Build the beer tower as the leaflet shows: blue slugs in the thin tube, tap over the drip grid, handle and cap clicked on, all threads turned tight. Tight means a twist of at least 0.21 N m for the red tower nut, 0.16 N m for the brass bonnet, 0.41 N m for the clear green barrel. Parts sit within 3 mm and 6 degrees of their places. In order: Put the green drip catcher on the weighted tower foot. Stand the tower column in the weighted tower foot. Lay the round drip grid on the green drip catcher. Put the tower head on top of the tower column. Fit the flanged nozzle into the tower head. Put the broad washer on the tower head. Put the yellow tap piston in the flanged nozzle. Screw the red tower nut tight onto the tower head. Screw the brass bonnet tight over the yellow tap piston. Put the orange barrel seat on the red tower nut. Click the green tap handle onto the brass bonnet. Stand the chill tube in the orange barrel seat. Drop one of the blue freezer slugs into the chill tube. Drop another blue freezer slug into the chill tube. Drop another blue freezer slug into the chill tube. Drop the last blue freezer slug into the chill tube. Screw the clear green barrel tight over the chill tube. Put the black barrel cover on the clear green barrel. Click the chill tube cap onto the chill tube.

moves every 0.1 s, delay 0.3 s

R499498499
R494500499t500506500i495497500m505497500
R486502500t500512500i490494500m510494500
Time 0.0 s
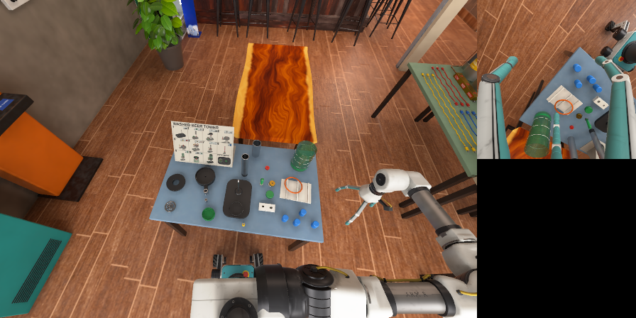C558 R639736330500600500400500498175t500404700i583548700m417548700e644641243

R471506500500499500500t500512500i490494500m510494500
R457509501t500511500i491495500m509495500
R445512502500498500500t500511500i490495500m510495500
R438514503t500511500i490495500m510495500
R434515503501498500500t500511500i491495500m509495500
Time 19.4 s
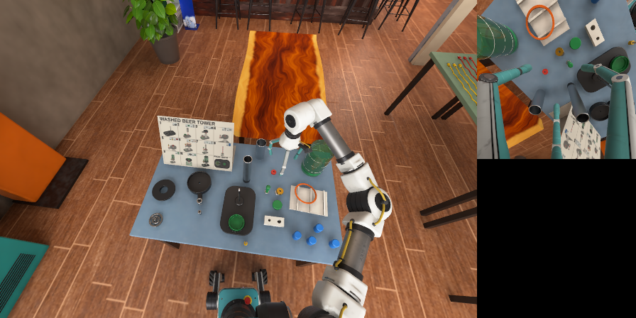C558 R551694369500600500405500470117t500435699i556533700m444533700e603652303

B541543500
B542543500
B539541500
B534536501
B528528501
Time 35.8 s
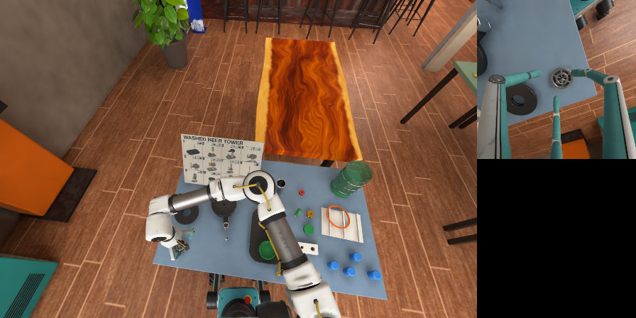C558 R435740287501600500412501452072t500458699i536521700m464521699e517646312

hold
hold
hold
hold
hold
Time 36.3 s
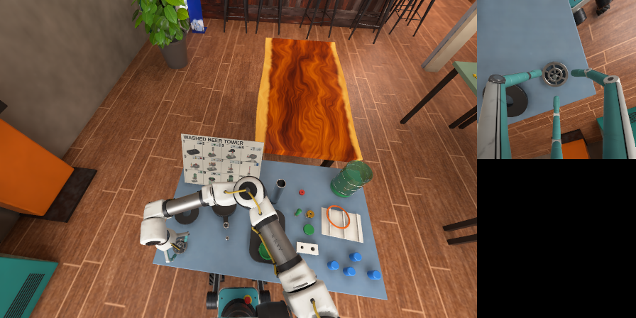C558 R430747286500600500412500452072t500458699i536521700m464521699e512650310

R501499500
hold
hold
R501499499
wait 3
R500500499
Re500497499
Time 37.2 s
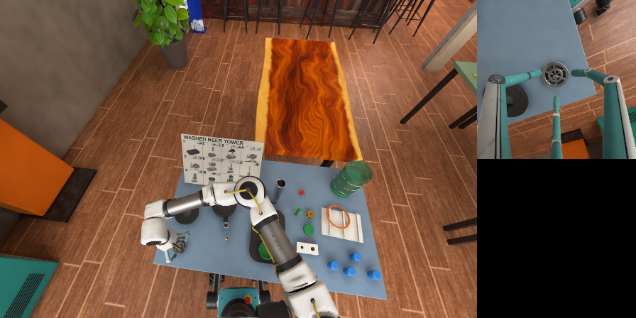C558 R430747286500600500412500452072t500458699i536521700m464521699e512650310

Re499495497
R500500499e499493495
Re500493494
Re500492493
Re499491492
Re499490492
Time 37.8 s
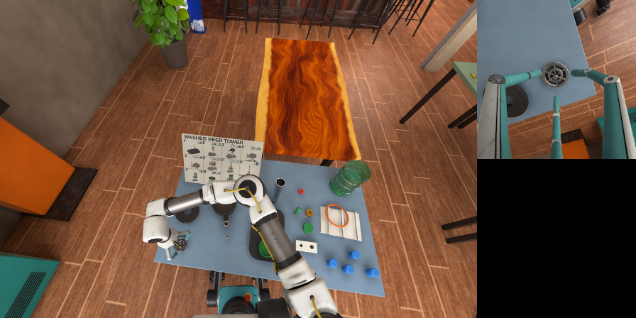C558 R430750289500600500412500452072t500458699i536521700m464521699e512651312

Re499491492
R500499500e499491493
Re499492493
Re499493494
R500498499
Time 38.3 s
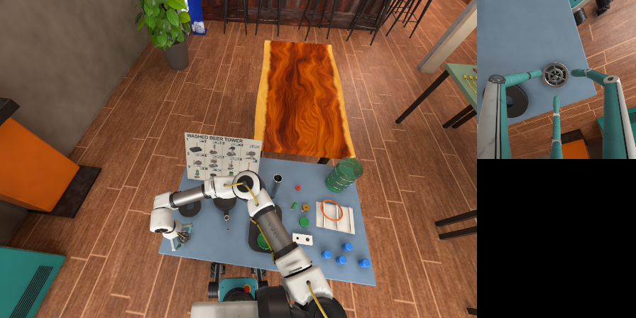C558 R430760299500600500412500452072t500458699i536521700m464521699e511657319

hold
hold
hold
hold
hold
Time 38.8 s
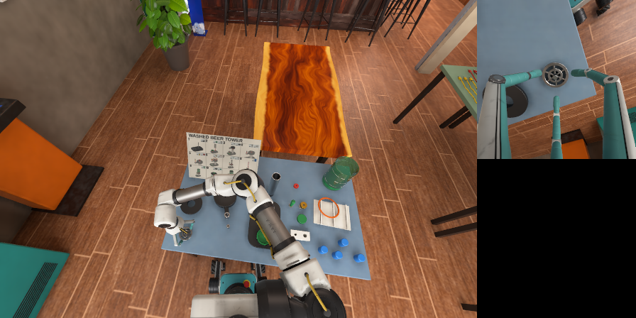C558 R430766304500600500412500452072t500458699i536521700m464521699e510659322

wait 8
R501504500t500505500i495497500m505497500
R502509500t500511500i490494500m510494500
R502515500t500512500i490494500m510494500
R502516500499500500500t500511500i489494500m510494500e502517499
R501515500t500511500i489494500m510494500e503520499
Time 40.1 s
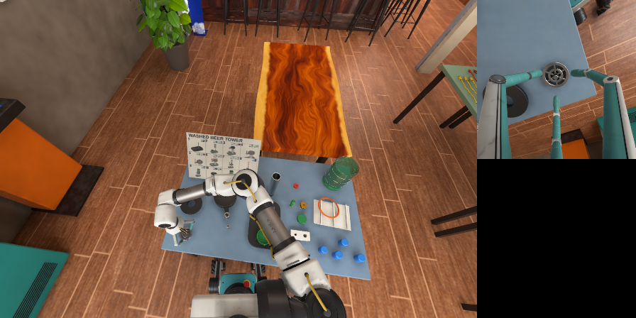C558 R430766304500600500412500452070t500458699i536521700m464521699e510659322

R501510500t500501500i498499499m502499499e505519500
R500506499t500507498i491495497m509495497
Rt500503500i498498500m503498500
Rt500503501m502499501
Rt500501502i501500502m500500502
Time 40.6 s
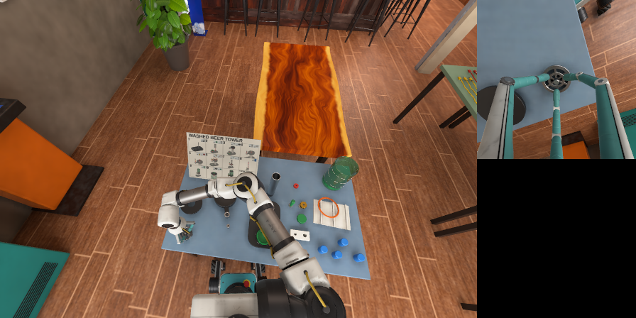C558 R431773305500600499412499452036t500474699i521512699m479512699e511666322

Rt500504499i494497498m506497498
Rt500502500i499500500m501500500
Ri501501500
hold
hold
Rt500505500i496498500m503498500
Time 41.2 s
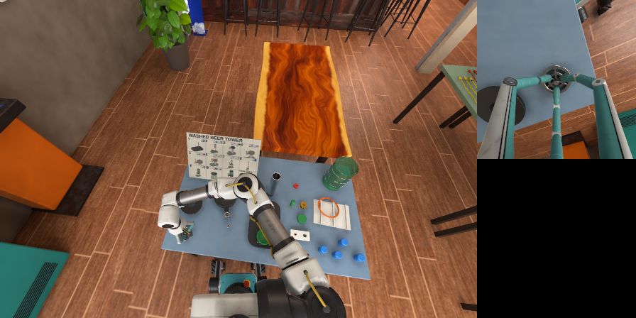C558 R430774305500600499412500452021t500481699i514508698m486508698e512668322

Ri496498500
Rt500505500m504498500
Rt500505500i496498500m504498500
Rt500505500i497498500m504498500
Rt500505500i497498500m504497500
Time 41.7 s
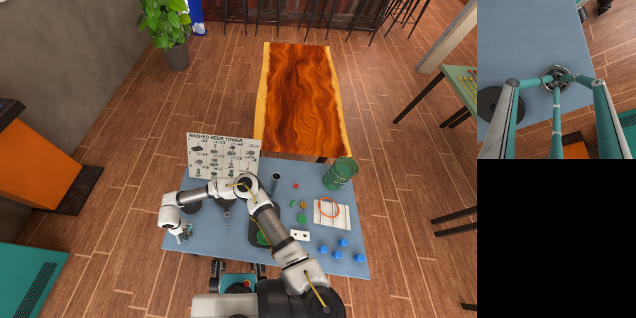C558 R430774305500600499412500452019t500485700i514508699m486508699e512668322

Rt500505500i497498500m503497500
Rt500501500i496498500m499500500
Rt500502499i499499500m501499500
Rt500508497i492495497m509495497
Rt500513495i487492494m516491493
Ri486492493m516491493
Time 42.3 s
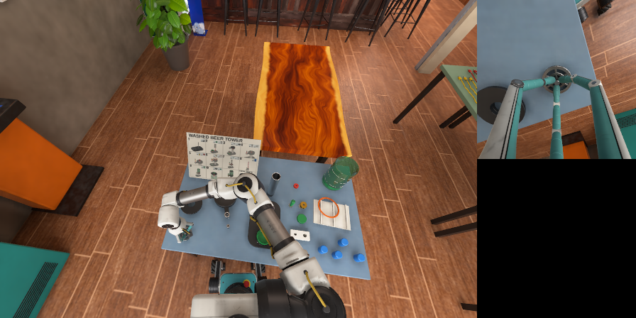C558 R430773305500600499412500452010t500490700i510506700m489506700e512668322

Ri486492494
hold
hold
R500493499
R501487499
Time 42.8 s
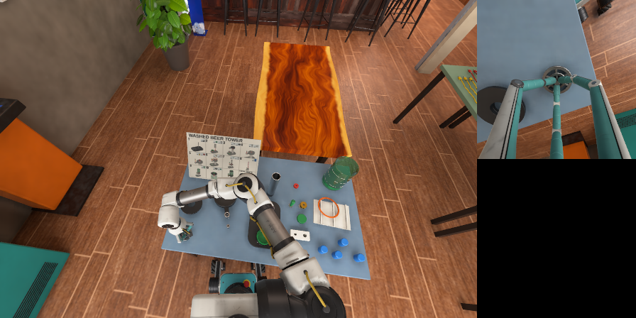C558 R430774305500600499412500452007t500492699i509506699m491506699e512668322

R504482499
R509482499500499500500
R515484498
R520486499500498500500
R525488498
R530490498500498499500
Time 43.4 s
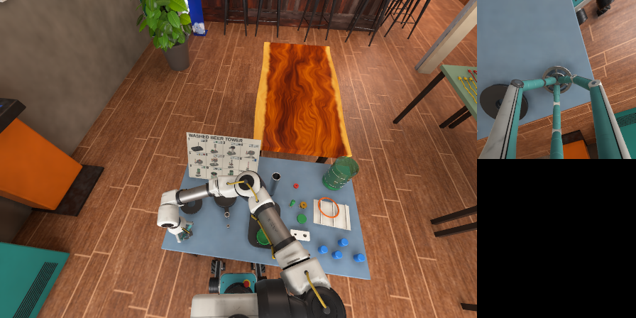C558 R431769305500600499412500452007t500492699i509506699m491506699e513664323

R538492497500497499500
R546493497500496499500
R555493496500495500500
R561493496500494500500
R565494496500493499500
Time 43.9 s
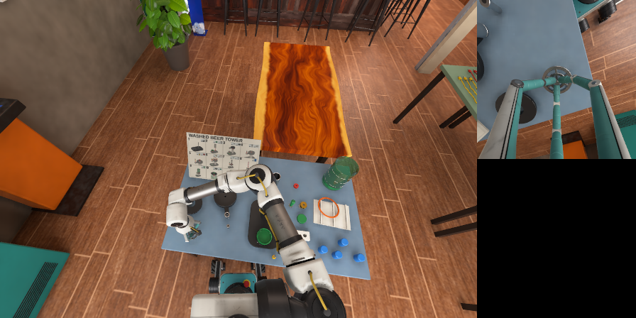C558 R443764304500600500414500449007t500492699i509506699m491506699e523659327

R566494496500492499500
R566495496500492499500t500512496i484491493m517490493e561486502
R566496496499492499500t500510496i486493494m515491494e561486498
R566498496499492499500e561487494
R566499495499493499500e563489490
